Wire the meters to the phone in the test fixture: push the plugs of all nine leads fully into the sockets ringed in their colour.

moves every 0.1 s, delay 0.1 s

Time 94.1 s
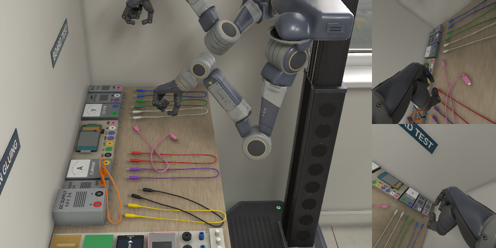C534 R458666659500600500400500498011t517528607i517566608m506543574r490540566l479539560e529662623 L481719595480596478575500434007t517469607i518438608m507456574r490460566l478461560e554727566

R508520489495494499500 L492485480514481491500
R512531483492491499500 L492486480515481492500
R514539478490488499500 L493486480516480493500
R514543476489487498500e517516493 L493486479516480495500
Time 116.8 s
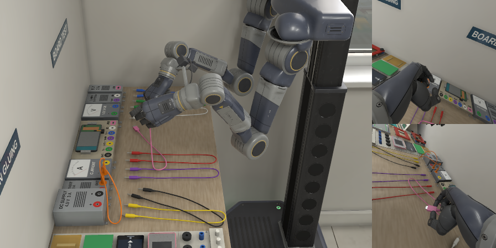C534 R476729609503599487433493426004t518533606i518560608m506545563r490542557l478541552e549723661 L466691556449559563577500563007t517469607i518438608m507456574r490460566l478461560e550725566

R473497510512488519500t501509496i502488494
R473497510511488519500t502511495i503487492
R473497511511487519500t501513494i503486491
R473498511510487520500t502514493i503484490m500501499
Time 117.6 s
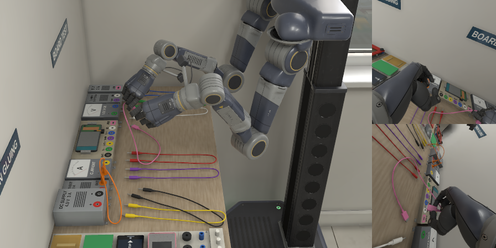C534 R449726619448585510471493405004t518533606i519559608m506545562r490543556l478541551e542722665 L466691556449559563578500563007t517469607i518438608m507456574r490460566l478461560e550725566

R474507509504487522500
R477513507503488522500
R482515505501490519500
R487515503500492514500e504503505
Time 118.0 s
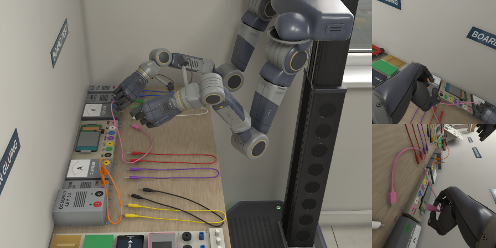C534 R437729622423563502492493401003t518533606i519558608m506545562r490543556l478541551e543724670 L466691556449559563578500563007t517469607i518438608m507456574r490460566l478461560e550725566

R493510501500495508500t502514493i503485491r499501499
R498505500500498504500t502509496i502490494l500501499
R500501501500499502500t501506498i501492496
hold
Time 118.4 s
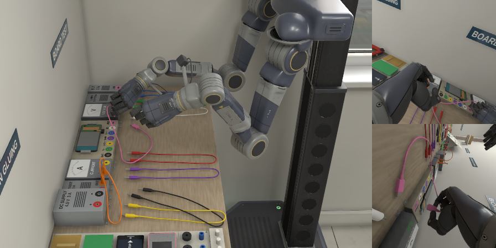C534 R432733623415552496500493400003t518533606i518558608m506545562r490543556l478542551e545725672 L466691556449559563578500563007t517469607i518438608m507456574r490460566l478461560e550726566

R501499501
hold
hold
R499506501501500504500
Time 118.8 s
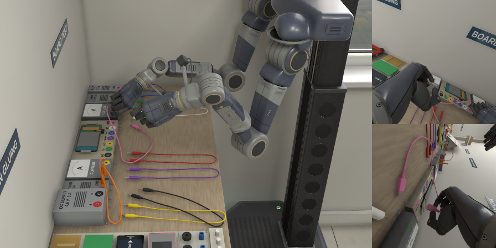C534 R432733623414551496501493400004t519533607i518559608m506545562r489544556l478542550e545725672 L466691556449559563578500563007t517469607i518438608m507456574r490460566l478461560e550726566

R498513501502500508500
R499513501502501507500
R499508501502501505500
R500505501501500503500
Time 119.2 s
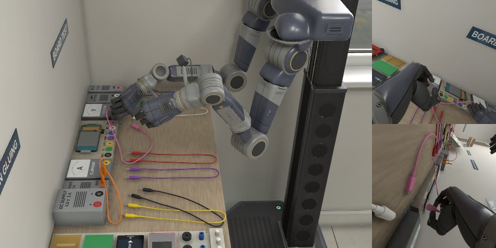C534 R431737623411545497501496400004t519533607i518559608m506545562r489544556l478542550e547726673 L466691556449559563578500563007t517469607i518438608m507456574r490460566l478461560e550726566

R501505501500499501500
R501503500499497500500
R500501499499495500500
R500501500500499500500
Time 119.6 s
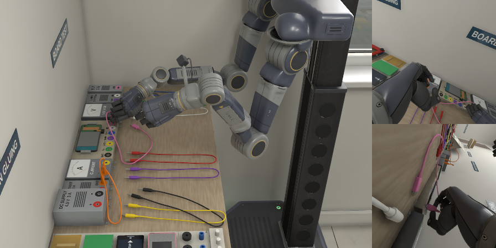C534 R431739623410542495504496400004t518533607i518559608m506545562r489544556l478542550e546726674 L466691556449559563578500563007t517469607i518438608m507456574r490460566l478461560e550726566

R501501501501504500500
R502500502501506500500t501508497i502491495
R503500503500507500500t501510496i502489494
Rt501511495i503488493
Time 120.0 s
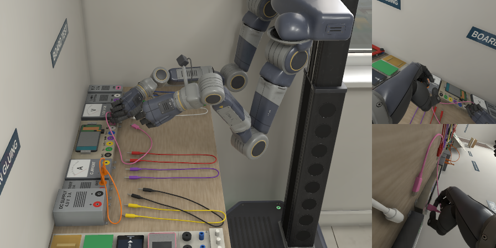C534 R431739623410543499500497400004t518533607i518559608m506545562r489544556l478542550e547726674 L466691556449559563578500563007t517469607i518438608m507456574r490460566l478461560e550726566

R502500501t501513493i503486491
R502501500500495500500t501514493i502485490
R502501499500491500500t501515492i501483488
R501501501500496500500i502483489
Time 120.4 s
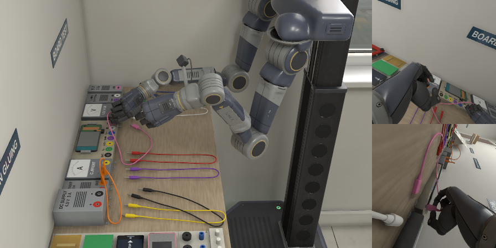C534 R431739623409542500499497400003t518534606i520559608m506545562r489544556l478542550e548726674 L466691556449559563578500563007t517469607i518438608m507456574r490460566l478461560e550726566

R502501502500504500500
R503501501501508500500
R503502500501508500500
R503503501500502500500
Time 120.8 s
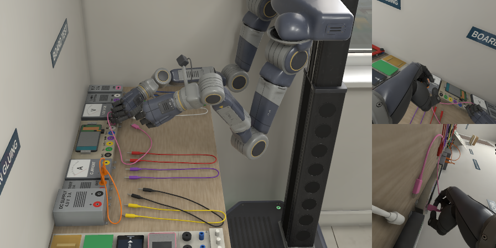C534 R431740623409542502497497400003t518534606i519559608m506545562r489544556l478542550e549726674 L466691556449559563578500563007t517469607i518438608m507456574r490460566l478461560e550726566

R503504502499496500500
hold
R502505502501500499500
R502505502501501499500
